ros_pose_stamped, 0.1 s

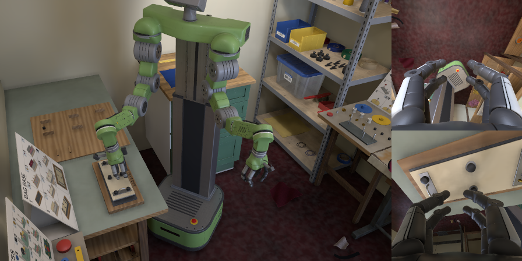R 535 -83 920, -9 15 -99, -80 -60 -2, 24, tips 19 -20 146, 18 20 147, -18 20 147, -18 -20 146. L 325 472 945, 0 0 -100, 85 -52 0, 40, tips 18 28 147, 18 -28 146, -18 -28 146, -18 28 146. Base. Camera 1453 651 2031, -74 -31 -60, -41 91 4
right_pose: {position: {x: 0.5348, y: -0.0831, z: 0.9198}, orientation: {x: -0.892, y: 0.444, z: 0.073, w: 0.046}}
right_gripper: {position: 0.0244}
right_thumb: {thumb_x: 0.0186, thumb_y: -0.0199, thumb_z: 0.1464}
right_index: {index_x: 0.0184, index_y: 0.0205, index_z: 0.1470}
right_middle: {middle_x: -0.0184, middle_y: 0.0201, middle_z: 0.1467}
right_ring: {ring_x: -0.0184, ring_y: -0.0204, ring_z: 0.1465}
left_pose: {position: {x: 0.3254, y: 0.4721, z: 0.9445}, orientation: {x: 0.873, y: 0.488, z: 0.001, w: 0.002}}
left_gripper: {position: 0.0395}
left_thumb: {thumb_x: 0.0184, thumb_y: 0.0276, thumb_z: 0.1469}
left_index: {index_x: 0.0184, index_y: -0.0279, index_z: 0.1461}
left_middle: {middle_x: -0.0184, middle_y: -0.0279, middle_z: 0.1461}
left_ring: {ring_x: -0.0184, ring_y: 0.0279, ring_z: 0.1461}
base: {forward: 0.0000, left: 0.0000, turn_left: 0.000}

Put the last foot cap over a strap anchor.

right_pose: {position: {x: 0.5255, y: -0.1214, z: 0.9202}, orientation: {x: -0.854, y: 0.513, z: 0.073, w: 0.048}}
right_gripper: {position: 0.0243}
right_thumb: {thumb_x: 0.0186, thumb_y: -0.0200, thumb_z: 0.1464}
right_index: {index_x: 0.0184, index_y: 0.0198, index_z: 0.1470}
right_middle: {middle_x: -0.0184, middle_y: 0.0195, middle_z: 0.1468}
right_ring: {ring_x: -0.0184, ring_y: -0.0206, ring_z: 0.1464}
left_pose: {position: {x: 0.3255, y: 0.4721, z: 0.9445}, orientation: {x: 0.873, y: 0.488, z: 0.002, w: 0.001}}
left_gripper: {position: 0.0397}
left_index: {index_x: 0.0184, index_y: -0.0282, index_z: 0.1462}
left_middle: {middle_x: -0.0184, middle_y: -0.0282, middle_z: 0.1462}
left_ring: {ring_x: -0.0184, ring_y: 0.0283, ring_z: 0.1462}
base: {forward: 0.0000, left: -0.0001, turn_left: 0.000}
